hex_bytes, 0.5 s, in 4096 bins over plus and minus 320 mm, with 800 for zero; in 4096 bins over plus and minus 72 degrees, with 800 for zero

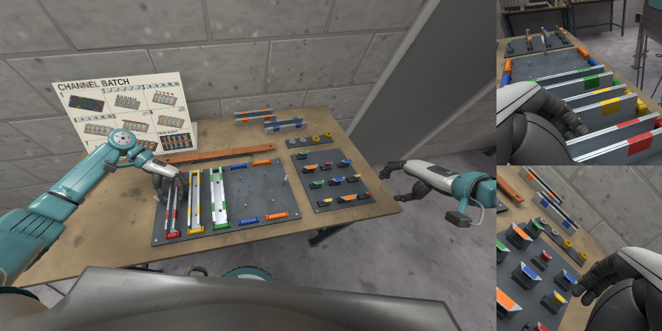R 406 413 227, -2 99 14, -19 -14 97, 50, tips 15 14 124, 21 79 125, 4 79 125. L -249 508 238, 11 81 -58, -98 0 -19, 31, tips 14 -23 125, 20 -69 126, 4 -69 125. Base. Head 5 54. Camera 548, 0 81 59, 100 0 0

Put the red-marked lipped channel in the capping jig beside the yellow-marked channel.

7D781578F8037EE81A4FC7FF7B88008008458008008477FF84880179E80080080083F8068298008017CD8008067BF7FF800800800800800
